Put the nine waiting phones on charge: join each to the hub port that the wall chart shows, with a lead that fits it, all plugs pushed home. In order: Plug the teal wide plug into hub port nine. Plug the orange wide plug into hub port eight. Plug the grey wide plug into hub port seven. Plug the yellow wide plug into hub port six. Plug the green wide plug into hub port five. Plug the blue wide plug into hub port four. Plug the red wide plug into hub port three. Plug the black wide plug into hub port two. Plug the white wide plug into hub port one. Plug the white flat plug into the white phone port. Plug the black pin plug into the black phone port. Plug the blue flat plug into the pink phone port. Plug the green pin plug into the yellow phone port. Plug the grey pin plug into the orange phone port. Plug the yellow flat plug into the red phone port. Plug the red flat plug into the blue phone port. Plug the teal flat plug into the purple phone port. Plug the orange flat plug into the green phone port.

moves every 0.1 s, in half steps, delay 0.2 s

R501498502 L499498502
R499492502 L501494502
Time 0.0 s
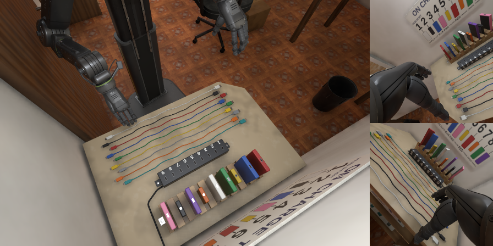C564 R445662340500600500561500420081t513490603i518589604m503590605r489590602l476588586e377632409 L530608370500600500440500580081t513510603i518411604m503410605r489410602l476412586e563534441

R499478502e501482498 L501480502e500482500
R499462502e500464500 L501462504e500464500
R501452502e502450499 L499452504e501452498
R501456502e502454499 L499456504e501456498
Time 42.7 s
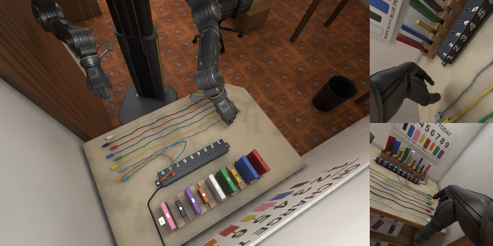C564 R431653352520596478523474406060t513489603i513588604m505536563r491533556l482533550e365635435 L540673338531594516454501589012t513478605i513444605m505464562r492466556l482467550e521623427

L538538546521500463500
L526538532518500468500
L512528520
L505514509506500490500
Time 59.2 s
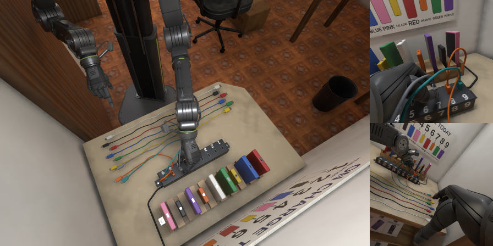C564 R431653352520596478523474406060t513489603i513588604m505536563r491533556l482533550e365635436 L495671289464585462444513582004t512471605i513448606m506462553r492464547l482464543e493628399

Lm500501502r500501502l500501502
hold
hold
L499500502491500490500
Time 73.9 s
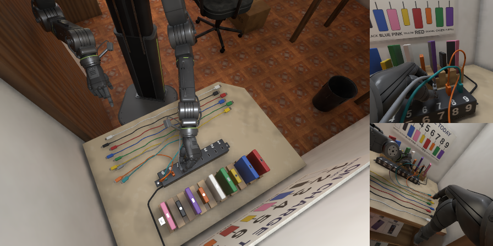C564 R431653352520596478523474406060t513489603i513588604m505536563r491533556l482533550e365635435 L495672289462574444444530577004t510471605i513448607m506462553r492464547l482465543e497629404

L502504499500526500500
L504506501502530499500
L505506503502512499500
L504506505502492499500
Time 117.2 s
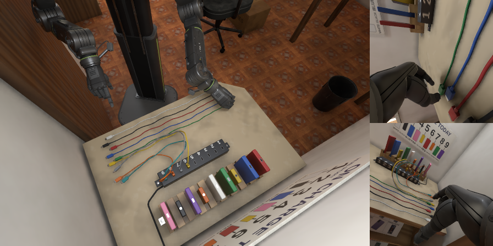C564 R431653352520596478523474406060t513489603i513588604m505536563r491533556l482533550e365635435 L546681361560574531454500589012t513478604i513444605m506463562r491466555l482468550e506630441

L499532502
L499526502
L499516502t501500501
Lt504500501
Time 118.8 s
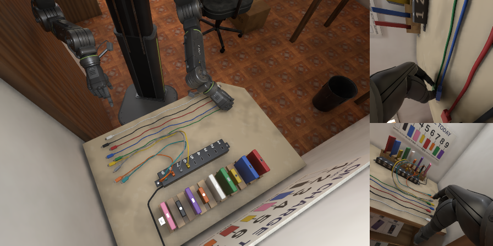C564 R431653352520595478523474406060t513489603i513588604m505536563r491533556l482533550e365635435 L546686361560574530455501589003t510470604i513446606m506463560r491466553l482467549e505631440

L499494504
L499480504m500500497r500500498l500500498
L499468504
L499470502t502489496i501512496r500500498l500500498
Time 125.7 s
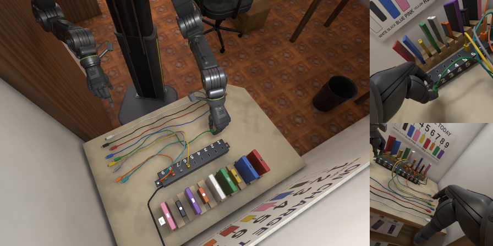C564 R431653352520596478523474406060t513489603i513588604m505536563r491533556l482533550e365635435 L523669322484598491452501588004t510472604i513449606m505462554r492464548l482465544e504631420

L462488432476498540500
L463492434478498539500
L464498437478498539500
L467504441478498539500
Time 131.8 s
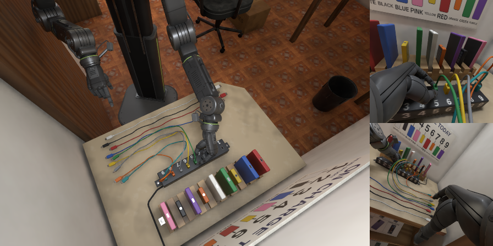C564 R431653352520595478523474406060t513489603i513588604m505536563r491533556l482533550e365635435 L508673296439566455441500580003t511470603i513448606m505462553r491464547l482465543e496629403

Lt500501500i500498500
Lt500502500
Lt501505500i500495499m500500501r500500501l500500501
Lt501506501i499496499m500500505r500500503l501502502
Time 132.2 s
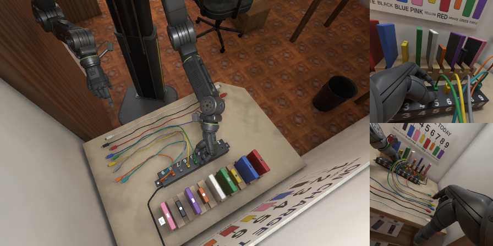C564 R431653352520596478523474406060t513489603i513588604m505536563r491533556l482533550e365635435 L508674296439566456441499581006t510472603i514445607m505463553r491464548l482465543e496629403

Lt501505501i499497499r500502505l501501504
Lt501503501i499500500m500500505r500501503l500501503
Lm500500502
L501492504t501501500i500501500m500500502r500500502l500500501
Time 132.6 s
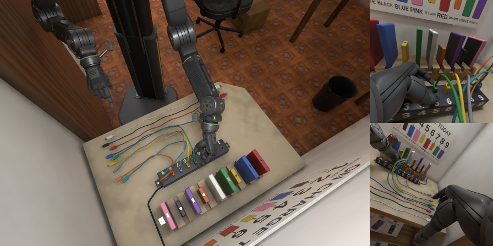C564 R431653352520596478523474406060t513489603i513588604m505536563r491533556l482533550e365635435 L508674296439566456441499581013t511478604i513441605m505463558r492465552l482467546e496629403

L506484507m500500502l500500501
L513472511l501500501
L519462515501500498500t501499500i500502500m500500502r500501502l501500503
L520456526509502489500t501494499i501506499m500500501r500501501l501500502
L519458538518500476500t500499500i500501500m500500501r500501501
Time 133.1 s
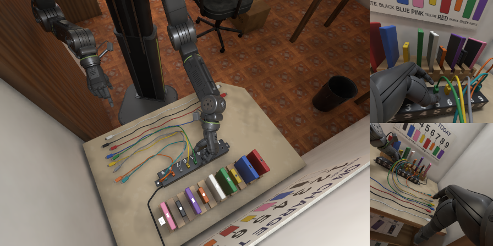C564 R431653352520596478523474406060t513489603i513588604m505536563r491533556l482533550e365635435 L509672297439566456441499581014t512479604i513442606m505463561r492465554l482467548e497629404

L519470555524500468500
L523484566527500463500i499498500
L525496576529500461500
L527502582529500461500
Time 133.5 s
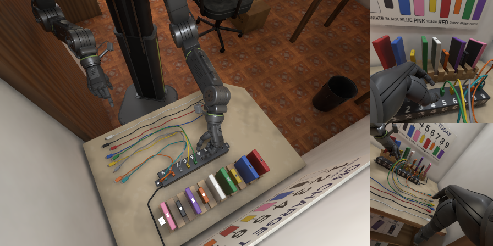C564 R431653352520596478523474406060t513489603i513588604m505536563r491533556l482533550e365635435 L513666302447575461441499581011t513477604i513444605m505464562r492467555l482467550e499631409

L528508586529500463500
L527512590529500463500
L528514592529500463500
L528514594529500461500
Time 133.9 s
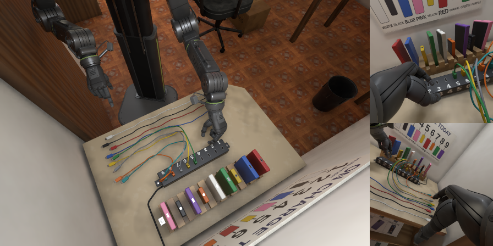C564 R431653352520596478523474406060t513489603i513588604m505536563r491533556l482533550e365635435 L519666316465590475440500580012t513478604i513444605m505463562r492467555l482467550e500632418

L531516595529500461500
L531518597530500460500
L532518599531500462500
L532518599531500462500
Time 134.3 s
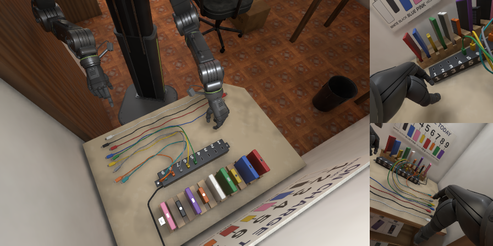C564 R431653352520596478523474406060t513489603i513588604m505536563r491533556l482533550e365635435 L525669331487599490440500580012t513478604i513444605m505463562r492467555l482467550e501633428

L531522597531500462500
L530526591531500462500
L525530580531500462500
L519534567529500463500
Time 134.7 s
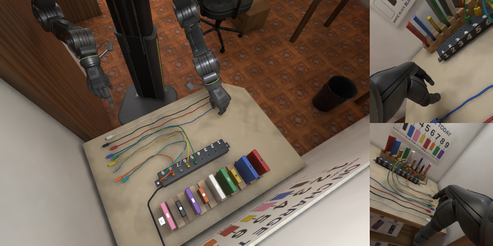C564 R431653352520596478523474406060t513489603i513588604m505536563r491533556l482533550e365635435 L532672348509599507440500580012t513478604i513444605m505463562r492467555l482467550e502632439

L512538551529500463500
L507540533526500466500
L503528518518500474500
hold
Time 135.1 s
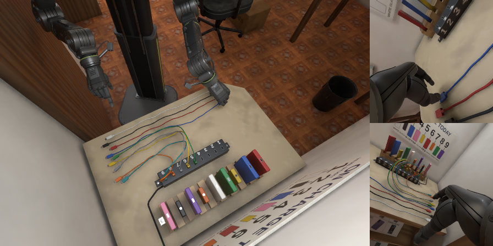C564 R431653352520596478523474406060t513489603i513588604m505536563r491533556l482533550e365635435 L536678361530593523440500580012t513478604i513444605m505463562r492467555l482467550e501631444

hold
hold
hold
L499512502
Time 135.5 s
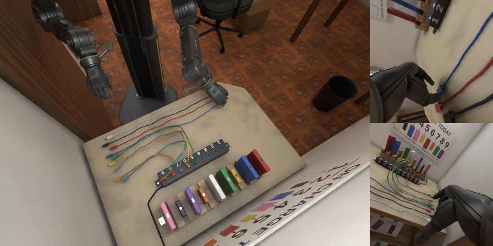C564 R431653352520596478523474406060t513489603i513588604m505536563r491533556l482533550e365635435 L537681363540587530440500580012t513478604i513444605m505463562r492467555l482467550e500632443

L499526502500502500500e505500496
L499532502
L499526502
L499514502500500500500
hold
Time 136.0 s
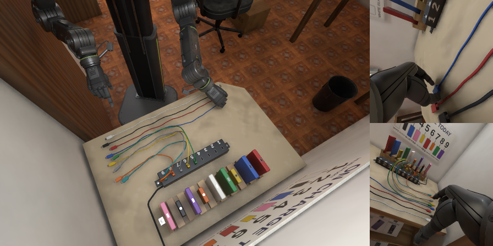C564 R431653352520596478523474406060t513489603i513588604m505536563r491533556l482533550e365635435 L537685363540586530440500580012t513478604i513444605m505463562r492467555l482467550e500632443

Lt501495500i500504500
hold
hold
Lt502495500i501506500
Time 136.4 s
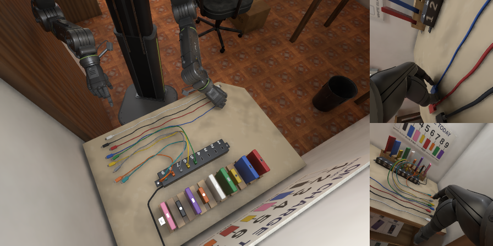C564 R431652352520595478523474406060t513489603i513588604m505536563r491533556l482533550e365635435 L537685363541586530440501580012t511477604i512443605m505463562r492467555l482467550e500632442

Lt501496500
Lt501496500i501507500
Li501508499
Lt501497499i501507498
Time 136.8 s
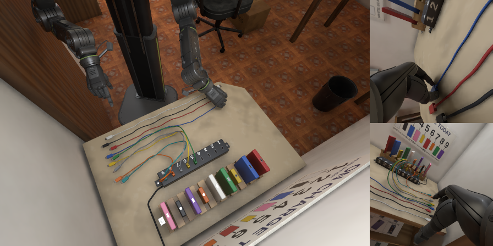C564 R431653352520595478523474406060t513489603i513588604m505536563r491533556l482533550e365635435 L537685363541586529440501580006t512472604i512445606m505464562r492467555l482467550e500632442

Lt501492497i502511496m500500498r500499498l500500499
L499510504t502488496i503516495m500500497r500500497l500500498
L499506504
L497500505t501491497m500500497r500500498l501500498
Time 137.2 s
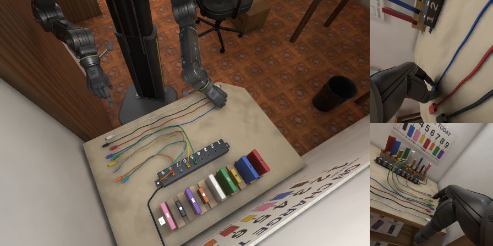C564 R431653352520595478523474406060t513489603i513588604m505536563r491533556l482533550e365635435 L537685363541586529440501580004t512471604i512446606m505463562r492466555l482467549e500632442

L499488504r500500498l501500498
L499474504m500500497r500500498
L499468502t501489496i502514495r500500498l500500498
L499476502t501492498i501509497m500500497r500500498l500500498
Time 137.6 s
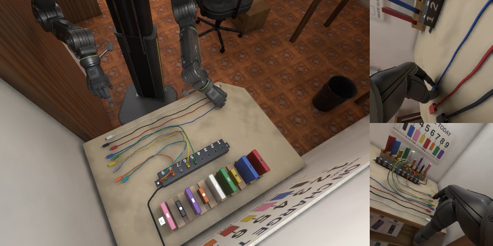C564 R431653352520596478523474406060t513489603i513588604m505536563r491533556l482533550e365635435 L537685363541586530440501580003t512471604i513447606m506463558r492466552l483467547e500632443

Lt501495499i500505498r500499498
Lt501494498l500499499
Ll500499500
Lm500500501r499499500
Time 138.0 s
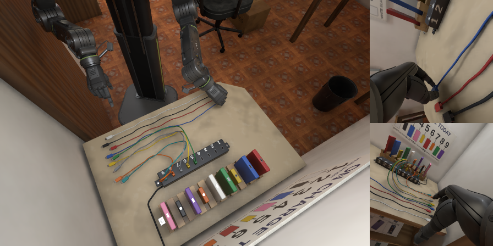C564 R431653352520595478523474406060t513489603i513588604m505536563r491533556l482533550e365635435 L537681363540587530440500580005t512473604i513448606m506463555r492466549l482467545e501632443

hold
L498496501499500502500
L496484493493500512500
L495470483486502523500
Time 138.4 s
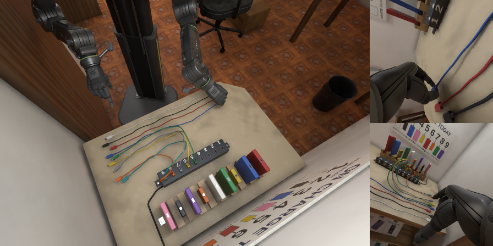C564 R431653352520596478523474406060t513489603i513588604m505536563r491533556l482533550e365635435 L537681363540586530440500580005t512472604i513448606m506463555r491465549l482466545e501632443

L491462467479502531500
L488464456477504536500
L483470447475504538500
L481474439473504539500
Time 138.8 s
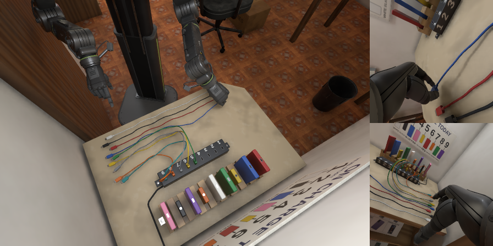C564 R431653352520596478523474406060t513489603i513588604m505536563r491533556l482533550e365635435 L536678360531592524441499580004t512472604i513447606m506463555r491465549l482466545e502631443

L480478435473502539500i501507498r500500501l500500501
L479482433473502537500t501492498i501508498
L479484433473502539500t501491498i501509498m500499499r500499499l500500499
L479484433473502539500t502490497i502510497m500499498
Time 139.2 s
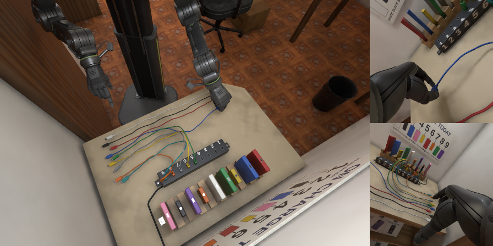C564 R431653352520596478523474406060t513489603i513588604m505536563r491533556l482533550e365635435 L533674349510599510443497582004t512472604i513448606m506463555r491465549l482466545e504631439

L479484433473504539500t502489497i502512496r500499498l500499498
L479484433473504537500t502488496i502513495
L479484433473502537500i502512496m500500499
L479486433473502539500t501488496r500500499
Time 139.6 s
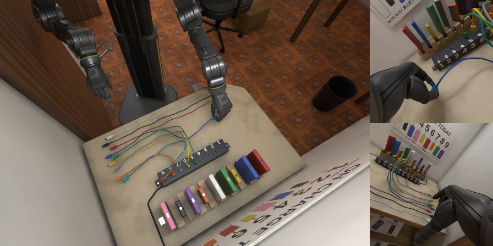C564 R431653352520596478523474406060t513489603i513588604m505536563r491533556l482533550e365635435 L528671337487599496445496583004t513472604i513448606m506462554r491464548l481465544e505632432

L477486434473502539500
L477488434473502539500
L479488433473502539500
L479488433473502539500
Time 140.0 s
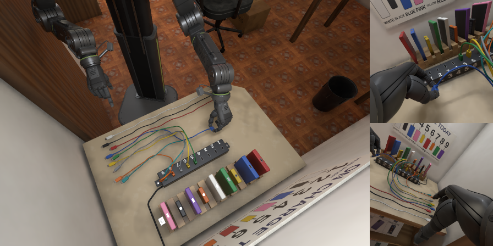C564 R431653352520596478523474406060t513489603i513588604m505536563r491533556l482533550e365635435 L524669325465592482447497585004t512472604i514448605m506462553r491464547l481465543e505631424

L479490433475504536500
L480494435475504536500
L479498439475502536500
L482504443473502539500
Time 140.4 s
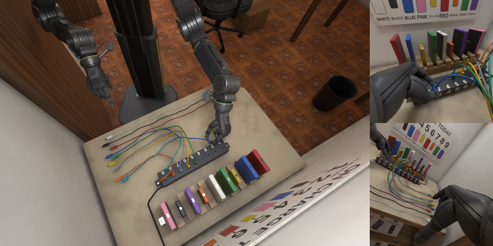C564 R431653352520596478523474406060t513489603i513588604m505536563r491533556l482533550e365635435 L520667312445578470449497586004t512472604i514448605m506462553r491464547l481465543e505630416

L485516454475502536500
L488524466478502533500
L491518482485500521500
L493508491
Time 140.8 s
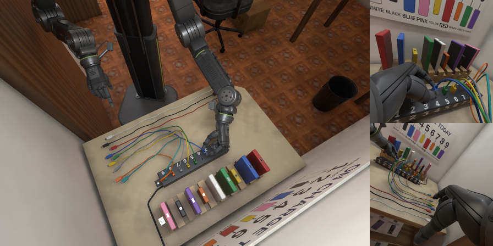C564 R431653352520596478523474406060t513489603i513588604m505536563r491533556l482533550e365635435 L516667302429559461451499587004t512472604i514448605m506462553r491464547l481465543e504627405

hold
Lt502491498i500508498
Lt502494499i500505499m500500501r500500501
Lm500500502l501501501
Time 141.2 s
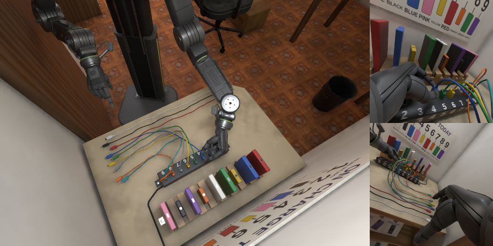C564 R431653352520596478523474406060t513489603i513588604m505536563r491533556l482533550e365635436 L515669299424549458451500587004t512472604i514448605m506462553r491464547l481465543e503626399

Lr500500502
Li501507498m500501502l501501502
hold
L499500504499500502500
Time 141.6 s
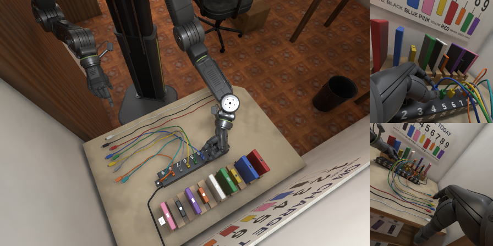C564 R431653352520596478523474406060t513489603i513588604m505536563r491533556l482533550e365635435 L515669299424550458451500587005t513472605i513447606m506462554r491464548l482466544e503626399

L500504506495498505500
L500508506495498505500
L500510506
L497508505499494502500
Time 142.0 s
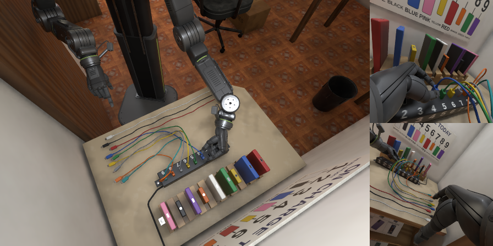C564 R431653352520596478523474406060t513489603i513588604m505536563r491533556l482533550e365635435 L515670299424548457451500587004t513472605i513447606m506463556r491464549l482466545e503626399

L497506505498484501500
L495504505500482500500
L497502503500498500500t499493497i501507498r500501500
L498502501500516500500t499491497i501509498
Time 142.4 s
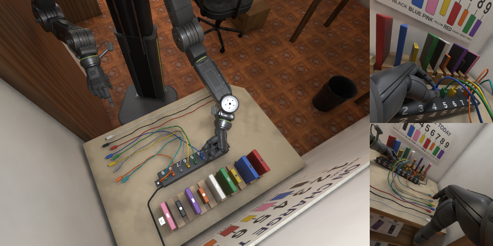C564 R431653352520596478523474406060t513489603i513588604m505536563r491533556l482533550e365635435 L516671299424546454448500585004t514472605i513447606m506463556r491464549l482466545e502626399

L503504497500530500500t499491497i501510497m500499499r500500499l500499499
L503504497500526500500t500490497i502512497m500499498r500499498
L500502500500506500500t499489496i502513496l500499498
L497498505500488500500t499488496
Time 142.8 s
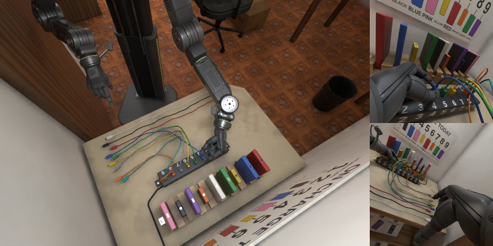C564 R431653352520595478523474406060t513489603i513588604m505536563r491533556l482533550e365635435 L515672300422546457452500587004t514471604i513447606m506463555r492465549l482466545e503625397

Lt499489496i501511496m500500499r500500499
Li502512496
hold
L498500501t501488496
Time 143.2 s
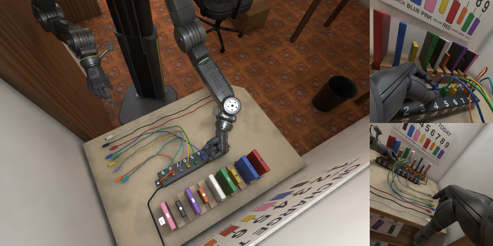C564 R431653352520596478523474406060t513489603i513588604m505536563r491533556l482533550e365635435 L516672299422546457452500588004t513471604i513448606m506462553r492464548l482465543e503625397

Lt502489497i502511497
Li501512496
hold
Lt500488496i502513496
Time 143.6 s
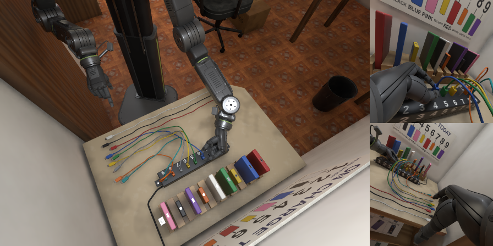C564 R431653352520596478523474406060t513489603i513588604m505536563r491533556l482533550e365635435 L516672300423546456451500587004t513471604i513448606m506463553r492464547l482465543e503625397

L497496503
L497494503
L499490502
L499486502t500492497i500509497
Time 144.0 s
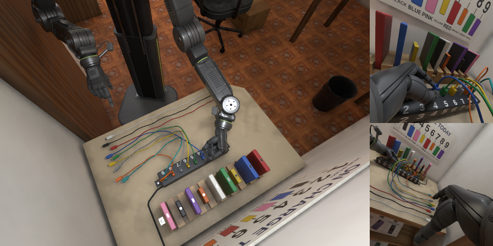C564 R431653352520596478523474406060t513489603i513588604m505536563r491533556l482533550e365635435 L516672300423546456451500587004t513471604i514448606m506463553r492464547l482465543e503625398

Lt501495498i500506498
Lm500500502r500500501l500501501
Lr500500502
Lm500500502l501501502
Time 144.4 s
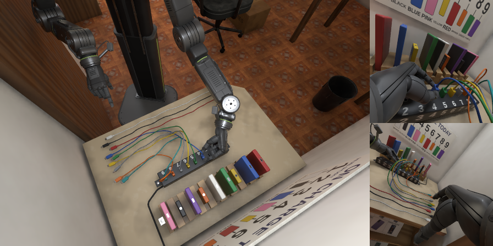C564 R431653352520596478523474406060t513489603i513588604m505536563r491533556l482533550e365635435 L516671300423546456451500587005t511472604i513448606m506463553r492464547l482465543e503626399

hold
hold
L499502502497492503500t501492498i501507498r500501500
L499506502496486507500t501490498i501509498r500500499l500500499
L497508503496486507500m500500499l500499499
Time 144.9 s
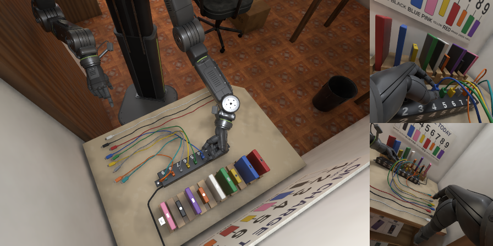C564 R431653352520596478523474406060t513489603i513588604m505536563r491533556l482533550e365635435 L516671300423546456451500587005t512472604i513448606m506463555r492464549l482466545e503626399

L497506503499490502500t502491497r500499498
L495504504500484500500t502491497i502510497m500500498l500499499
L495504505500480500500
L497504503500492500500i502511496
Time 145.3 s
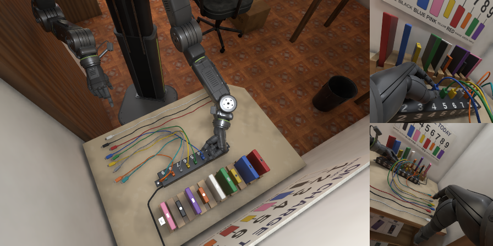C564 R431653352520596478523474406060t513489603i513588604m505536563r491533556l482533550e365635435 L516672299425542450445500583004t512471604i513447606m506463554r492464548l482465544e500627400

L498504501500510500500t501488496i502513495
L501502498500526500500t501486495i502514495
L503502497500530500500t501484494i502516494
L502502499500512500500t501482494i502517494
